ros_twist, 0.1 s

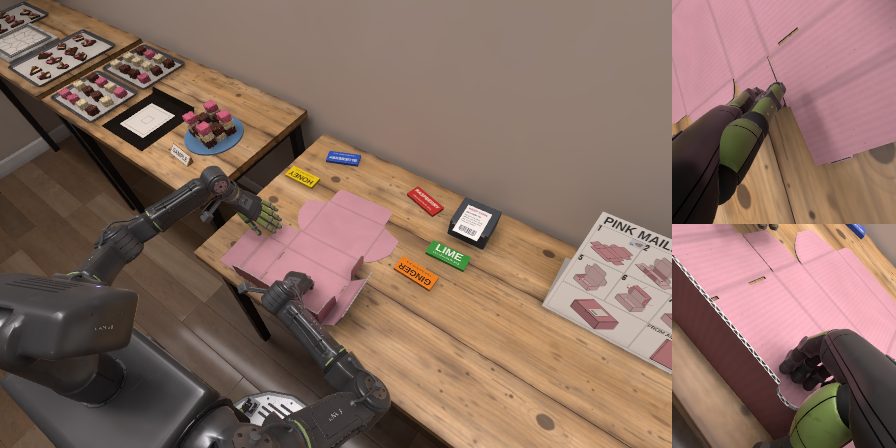R 412 51 818, -6 3 -100, 94 34 -5, 67, tips 15 2 124, 20 85 124, 3 83 123, -13 82 121, -28 84 109. L 546 337 857, 13 45 -88, -29 87 40, 29, tips 56 -104 74, 27 -143 97, 4 -154 102, -18 -145 97, -40 -123 85. Base. Camera 97 -395 1842, 47 38 -80, 55 -83 -8

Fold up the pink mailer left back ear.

right_twist: {linear: {x: 0.000, y: 0.000, z: 0.000}, angular: {x: 0.00, y: 0.00, z: 0.00}}
right_gripper: {position: 0.069}
right_thumb: {thumb_x: 0.000, thumb_y: 0.000, thumb_z: 0.000}
right_index: {index_x: 0.000, index_y: 0.000, index_z: 0.000}
right_middle: {middle_x: 0.000, middle_y: 0.000, middle_z: 0.000}
right_ring: {ring_x: 0.000, ring_y: 0.000, ring_z: 0.000}
right_little: {little_x: 0.000, little_y: 0.000, little_z: 0.000}
left_twist: {linear: {x: 0.027, y: 0.091, z: -0.084}, angular: {x: 0.19, y: -0.27, z: -0.07}}
left_gripper: {position: 0.029}
left_thumb: {thumb_x: 0.000, thumb_y: 0.000, thumb_z: 0.000}
left_index: {index_x: 0.000, index_y: 0.000, index_z: 0.000}
left_middle: {middle_x: 0.000, middle_y: 0.000, middle_z: 0.000}
left_ring: {ring_x: 0.000, ring_y: 0.000, ring_z: 0.000}
left_little: {little_x: 0.000, little_y: 0.000, little_z: 0.000}
cmd_vel: {linear: {x: 0.000, y: 0.000}, angular: {z: 0.00}}
